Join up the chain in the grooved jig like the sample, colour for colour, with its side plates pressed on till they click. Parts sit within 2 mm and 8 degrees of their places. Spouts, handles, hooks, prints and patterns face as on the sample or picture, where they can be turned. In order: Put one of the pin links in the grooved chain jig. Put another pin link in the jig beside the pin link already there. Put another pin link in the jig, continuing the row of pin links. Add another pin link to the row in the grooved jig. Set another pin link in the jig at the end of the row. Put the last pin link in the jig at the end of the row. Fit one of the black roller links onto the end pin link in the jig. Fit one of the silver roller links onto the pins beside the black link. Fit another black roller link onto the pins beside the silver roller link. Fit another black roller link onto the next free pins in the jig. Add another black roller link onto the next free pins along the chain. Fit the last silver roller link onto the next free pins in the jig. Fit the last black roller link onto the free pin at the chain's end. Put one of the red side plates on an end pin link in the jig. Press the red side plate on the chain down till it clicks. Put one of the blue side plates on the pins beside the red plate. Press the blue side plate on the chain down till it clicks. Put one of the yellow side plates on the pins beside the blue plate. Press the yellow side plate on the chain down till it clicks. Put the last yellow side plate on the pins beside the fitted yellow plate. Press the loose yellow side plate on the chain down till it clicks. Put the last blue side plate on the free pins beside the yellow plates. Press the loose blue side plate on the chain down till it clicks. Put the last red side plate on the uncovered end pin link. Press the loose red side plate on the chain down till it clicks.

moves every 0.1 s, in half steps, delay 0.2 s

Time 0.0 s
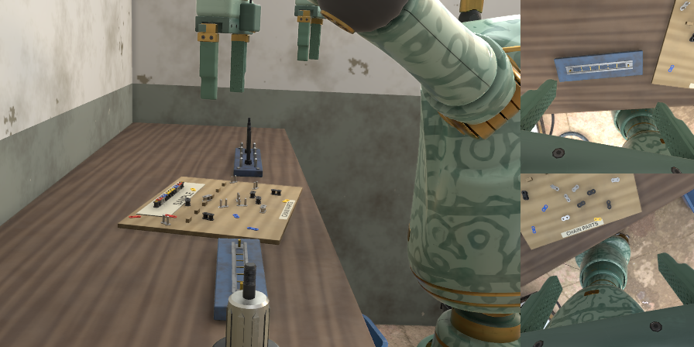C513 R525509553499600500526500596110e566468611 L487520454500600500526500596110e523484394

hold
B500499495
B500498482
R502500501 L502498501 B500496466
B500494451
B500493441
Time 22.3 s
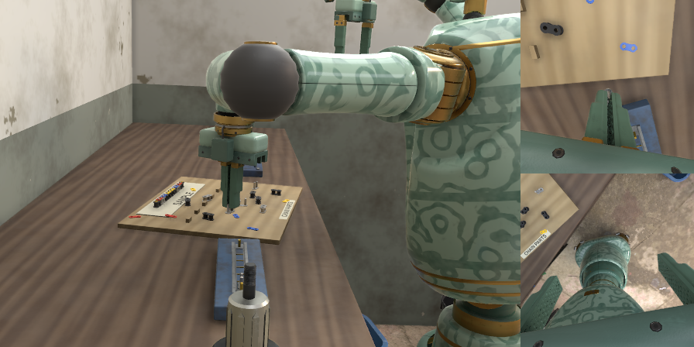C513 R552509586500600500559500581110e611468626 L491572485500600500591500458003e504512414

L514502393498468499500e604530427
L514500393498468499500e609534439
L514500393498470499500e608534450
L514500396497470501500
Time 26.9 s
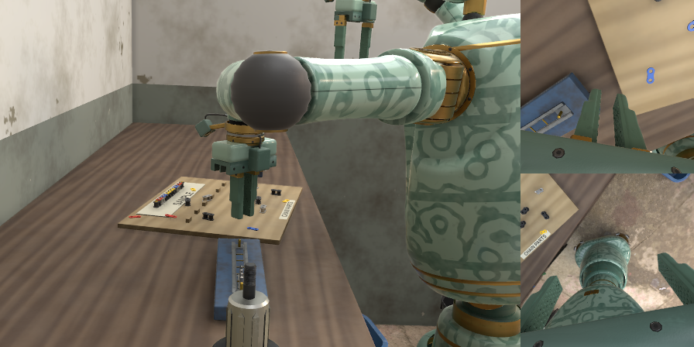C513 R552508586499600501559500581110e611468626 L495574493500600499561501579016e498511422

L497498583502462501500
L497498583502462501500
L496498585502462501500
L496498585502462501500
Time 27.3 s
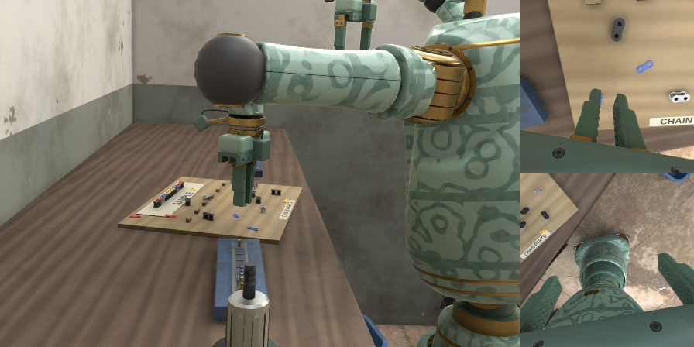C513 R552509586500600501559500581110e611468626 L494574510500600499539501592016e488508441

L497498583503462499500
L498500579502464501500
L497504571502466501500
L496512548502476501500
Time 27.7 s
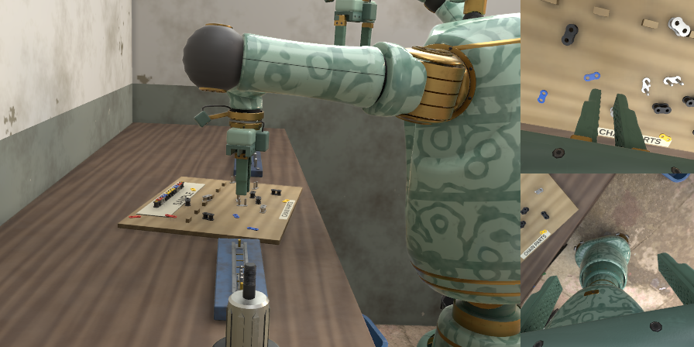C513 R552509586500600501559500581110e611468626 L494575530500600499509501600016e484506460

L497518521502486501500
L498514503
L498504499
L498500499500500500500
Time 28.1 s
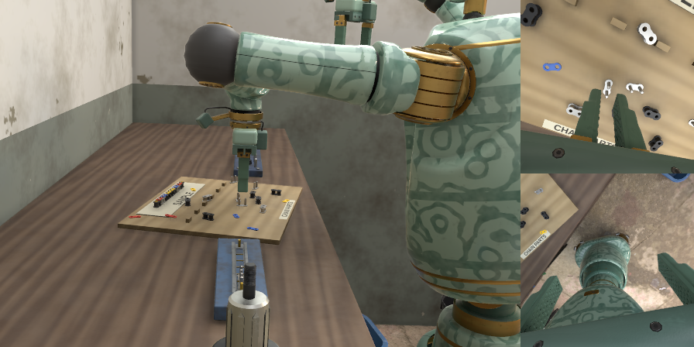C513 R552509586500600501559500581110e611468626 L493578537499600500496500600016e483507468

L500498500
hold
L501500498
L501510498
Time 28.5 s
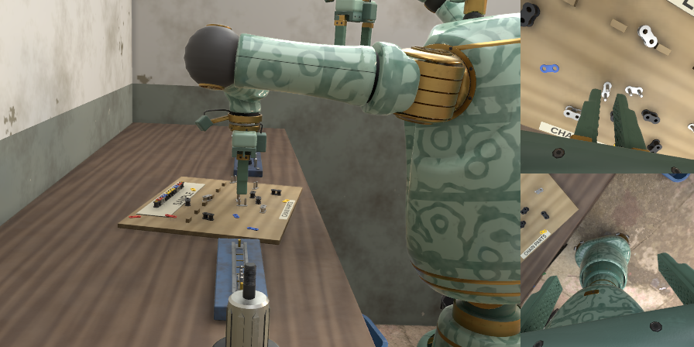C513 R552509586499600501559500581110e611468626 L493578537499600500496500600016e483507468

L501518498
L500520500
L500516500
L501510498
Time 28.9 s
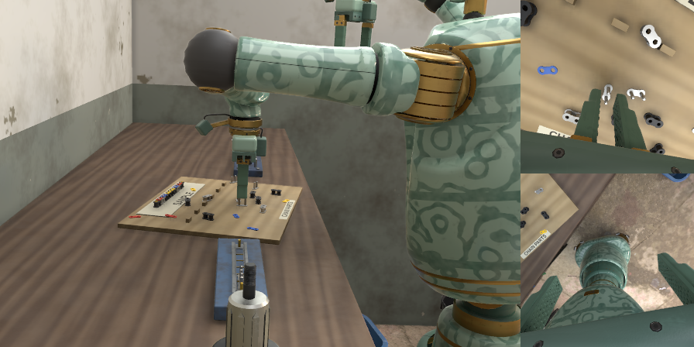C513 R552509586500600501559500581110e611468626 L493581537499600500496500600016e483508468

L501504498
hold
hold
L500500500500500500484
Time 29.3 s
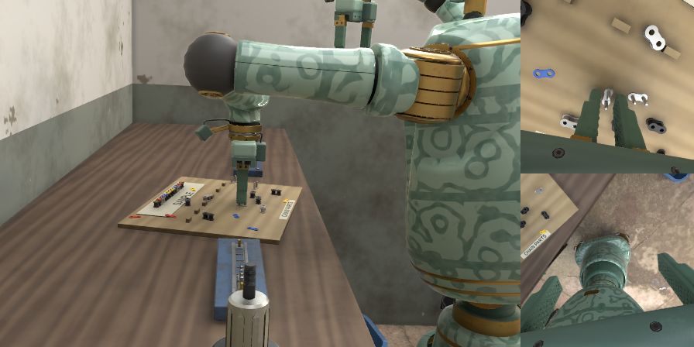C513 R552509586499600501559500581110e611468626 L493583537499600500496500600016e483509468

hold
hold
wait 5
L502486501
L501472498500502500500
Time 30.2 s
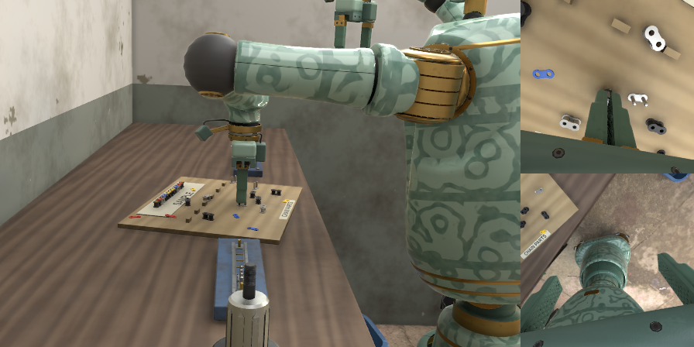C513 R552509586499600501559500581110e611468626 L493583537499600500496500600003e483509468

L500458491500508500500
L502450480500516500500
L504462456500524500500
L504480436500532500500
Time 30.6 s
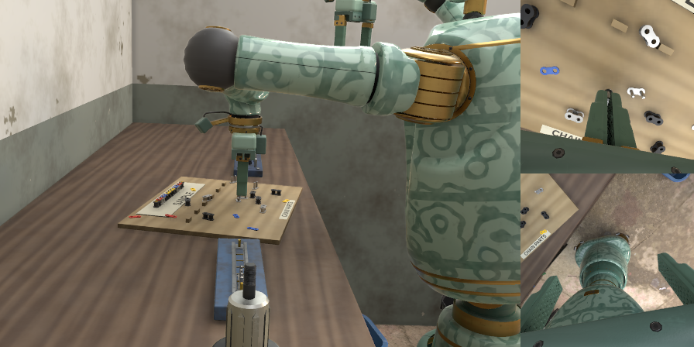C513 R552509586500600501559500581110e611468626 L493576536499600500500500600003e483505465

L502494426498536499500
L502498421498536499500
L502500421498536499500
L502500421500536500500
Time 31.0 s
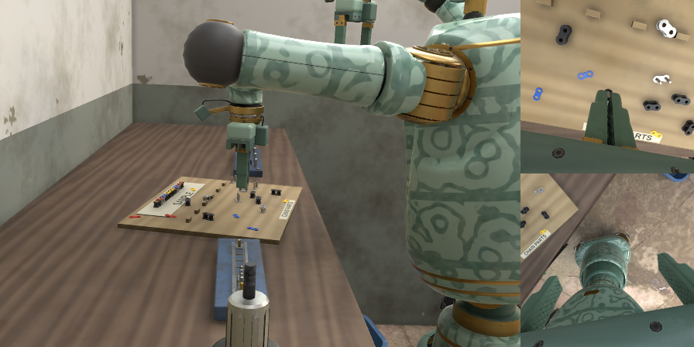C513 R552509586499600501559500581110e611468626 L494572522500600500524500597003e486506449

L503500420499536502500
L503500420497536501500
L502500421498536499500
L504502422498538499500
